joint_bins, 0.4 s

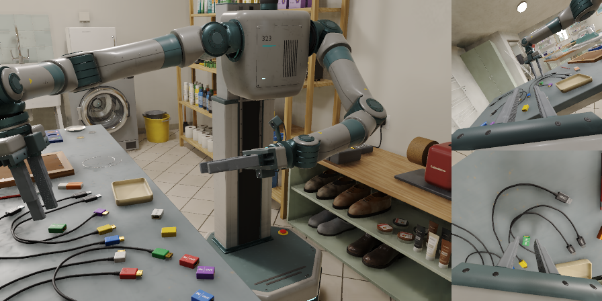R joints 11 80 -2 62 -91 92 -85, 433 -803 52, 11 18 -98, -85 53 0, 40. L joints 57 -12 -83 65 -28 17 64, 519 -461 110, -5 -100 0, -95 4 -31, 40. Torso joints 649. Camera 1269 -810 418, -84 44 -31, 46 89 -1

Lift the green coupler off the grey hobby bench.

130 127 124 127 128 126 127 80 128 128 128 128 128 128 128 80 128
